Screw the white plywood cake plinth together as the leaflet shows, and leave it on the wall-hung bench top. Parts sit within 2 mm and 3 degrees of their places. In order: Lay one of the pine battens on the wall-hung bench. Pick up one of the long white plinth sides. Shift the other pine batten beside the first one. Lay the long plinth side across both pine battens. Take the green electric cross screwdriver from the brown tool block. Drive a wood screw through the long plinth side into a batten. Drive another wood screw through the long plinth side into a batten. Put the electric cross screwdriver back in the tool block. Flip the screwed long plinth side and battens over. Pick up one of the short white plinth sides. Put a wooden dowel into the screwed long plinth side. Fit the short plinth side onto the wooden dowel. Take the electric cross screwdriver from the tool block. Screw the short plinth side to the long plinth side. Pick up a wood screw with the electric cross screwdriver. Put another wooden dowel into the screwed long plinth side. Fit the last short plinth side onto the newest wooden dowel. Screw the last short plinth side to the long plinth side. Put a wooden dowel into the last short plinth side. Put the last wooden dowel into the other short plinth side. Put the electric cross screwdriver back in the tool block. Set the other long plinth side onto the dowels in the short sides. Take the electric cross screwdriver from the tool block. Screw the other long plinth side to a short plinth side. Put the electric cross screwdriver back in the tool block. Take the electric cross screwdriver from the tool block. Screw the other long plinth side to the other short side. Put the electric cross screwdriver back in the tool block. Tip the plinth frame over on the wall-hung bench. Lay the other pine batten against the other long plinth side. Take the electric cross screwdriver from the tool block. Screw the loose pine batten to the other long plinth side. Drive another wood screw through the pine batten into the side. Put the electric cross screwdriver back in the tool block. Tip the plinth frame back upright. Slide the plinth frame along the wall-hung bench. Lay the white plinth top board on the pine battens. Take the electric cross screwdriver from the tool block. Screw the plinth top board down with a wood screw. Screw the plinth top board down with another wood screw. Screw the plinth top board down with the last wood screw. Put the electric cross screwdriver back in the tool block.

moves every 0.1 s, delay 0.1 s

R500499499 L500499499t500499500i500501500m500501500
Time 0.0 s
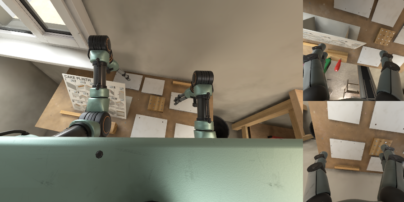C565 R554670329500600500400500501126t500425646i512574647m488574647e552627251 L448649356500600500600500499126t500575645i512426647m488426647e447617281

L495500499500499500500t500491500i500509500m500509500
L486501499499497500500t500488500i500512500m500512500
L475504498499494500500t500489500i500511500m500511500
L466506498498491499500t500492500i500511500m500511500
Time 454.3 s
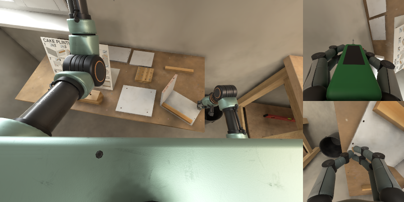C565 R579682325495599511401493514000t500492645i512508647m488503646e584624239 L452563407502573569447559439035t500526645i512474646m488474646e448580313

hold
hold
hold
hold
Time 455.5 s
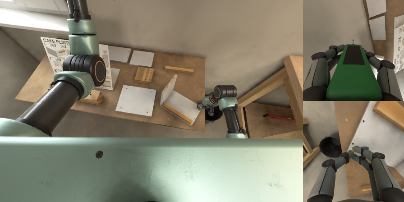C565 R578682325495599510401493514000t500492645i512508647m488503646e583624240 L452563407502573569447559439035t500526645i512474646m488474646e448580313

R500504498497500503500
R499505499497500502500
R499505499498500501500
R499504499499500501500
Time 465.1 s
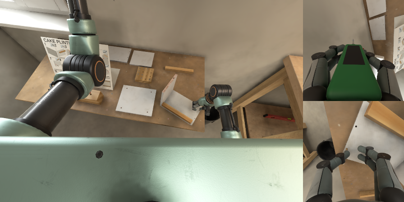C565 R574685325492600505401491514018t500483645i512518647m488518647e579626242 L452563407503573569447559439035t500526645i512474646m488474646e449580314

Rt500494502
hold
hold
Rt500494503
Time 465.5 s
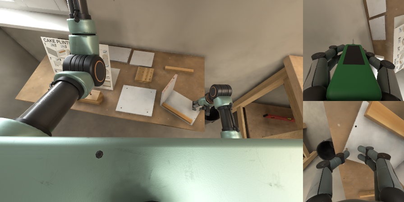C565 R574685325492600505401491514019t500482645i512518647m488518647e579626242 L452563407503573569447559439035t500526645i512474646m488474646e449580314

hold
hold
Rt500493502
hold
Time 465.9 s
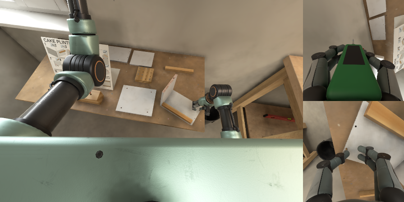C565 R574684325492600505401491514019t500482646i512518647m488518647e579626242 L452563407503573569447559439035t500526645i512474646m488474646e449580314

hold
hold
hold
hold
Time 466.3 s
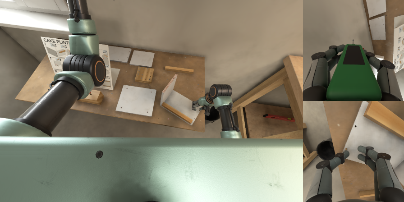C565 R574685325492600505401491514020t500481645i512518647m488518647e579626242 L452563407503573569447559439035t500526645i512474646m488474646e449580314

Rt500493503
hold
hold
hold
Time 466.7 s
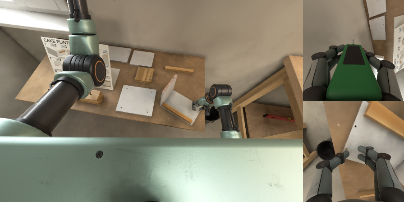C565 R574685325492600505401491514020t500481645i512518647m488518647e579626242 L452563407503573569447559439035t500526645i512474646m488474646e449580314

hold
hold
hold
hold
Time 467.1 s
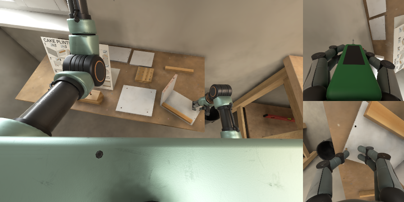C565 R574684325492600505401491514020t500481645i512518647m488518647e579626242 L452563407503573569447559439035t500526645i512474646m488474646e449580314

hold
Rt500492502
hold
R500504498
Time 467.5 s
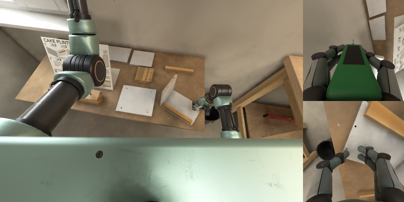C565 R574684325492600505401491514020t500481645i512518647m488518647e579626242 L452563407503573569447559439035t500526645i512474646m488474646e449580314

R500497498
R501488498t500493503
R503473501501500501500t500500501
R504463502t500505499
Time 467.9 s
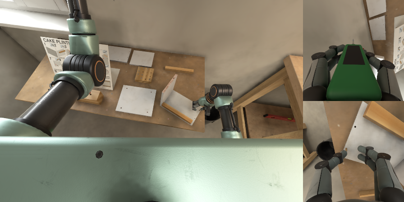C565 R574681324491599505402490515027t500474648i512518647m488518647e581625241 L452563407502573568447559439035t500526645i512474646m488474646e448579313

R508456507503500500500t500506498
R511454511504500501500
R513453513504500501500
R514453513504500501500t500501499
